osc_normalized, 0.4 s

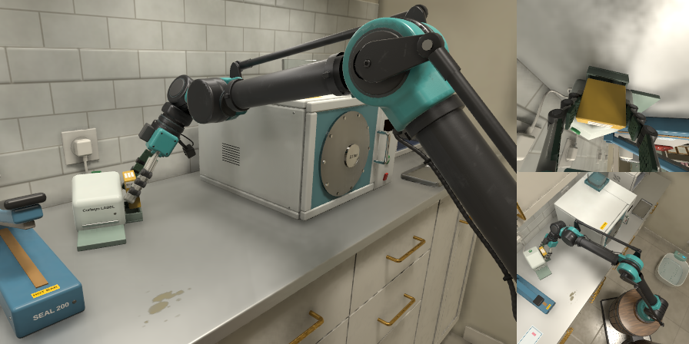R 709 658 966, -22 52 -82, -92 -40 0, 69. Camera -101 358 1274, 95 0 -31, 1 -100 2

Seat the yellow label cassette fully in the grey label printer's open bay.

[-0.001, 0.001, 0.015, 0.062, 0.026, 0.000, 0.05]
